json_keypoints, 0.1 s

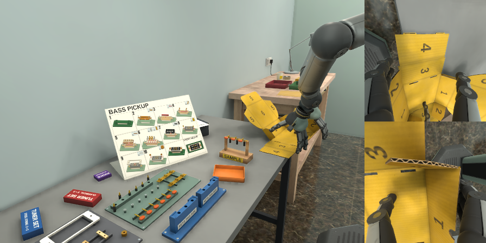R 373 -50 23, -7 -9 -99, -99 9 6, 123, tips 0 -72 145, 23 69 147, 0 69 146, -23 69 147. L 436 194 62, 39 -21 -90, 90 -11 42, 126, tips 0 76 145, 23 -74 147, 0 -74 147, -23 -86 140. Base. Camera 180 1351 516, 56 -77 -31, -82 -58 -4
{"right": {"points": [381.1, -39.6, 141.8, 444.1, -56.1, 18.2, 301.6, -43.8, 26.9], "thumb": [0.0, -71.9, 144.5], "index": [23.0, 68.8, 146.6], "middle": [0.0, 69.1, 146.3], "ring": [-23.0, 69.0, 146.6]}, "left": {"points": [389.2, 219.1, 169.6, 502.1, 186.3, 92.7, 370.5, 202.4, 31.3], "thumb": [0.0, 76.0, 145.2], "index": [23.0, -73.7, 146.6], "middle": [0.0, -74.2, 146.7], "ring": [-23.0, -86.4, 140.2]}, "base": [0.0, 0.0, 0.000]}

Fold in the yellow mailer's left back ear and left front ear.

{"right": {"points": [383.8, -41.0, 131.1, 429.8, -56.7, 4.0, 303.1, -46.4, 21.7], "thumb": [0.0, -50.9, 148.6], "index": [23.0, 69.1, 146.8], "middle": [0.0, 69.3, 146.7], "ring": [-23.0, 69.3, 146.9]}, "left": {"points": [429.4, 207.5, 169.5, 536.6, 174.6, 84.8, 400.9, 190.6, 32.9], "thumb": [0.0, 75.1, 145.5], "index": [23.0, -73.8, 146.9], "middle": [0.0, -73.4, 146.7], "ring": [-23.0, -69.4, 148.2]}}
